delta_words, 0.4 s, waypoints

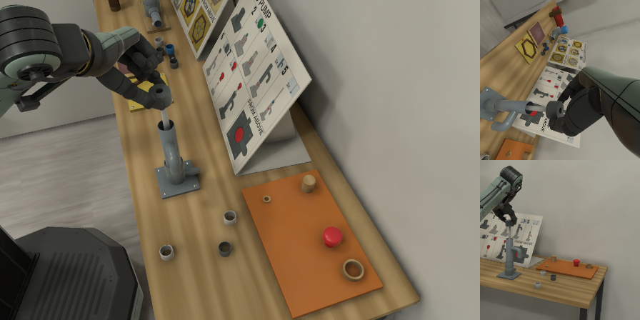R -149 471 539, 60 79 7, -11 0 99, 20, tips 20 28 149, 20 82 150, 8 54 76, -13 52 68. Base. Camera 745, 0 78 63, 100 0 0

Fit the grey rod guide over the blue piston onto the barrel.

R down 27 tipaway 0 close 15t501513497i502488497m500499501r500500500 B500500500
